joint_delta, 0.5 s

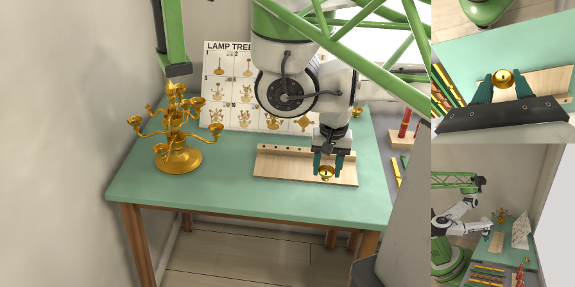R joints 122 93 -120 142 -112 70 -127, 427 -188 84, 0 0 -100, 50 86 0, 44. Torso joints 413. Base. Camera -251 315 765, 78 -23 -59, -31 -95 -4

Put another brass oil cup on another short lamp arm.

R201476692517636634788490 T497 B500500500
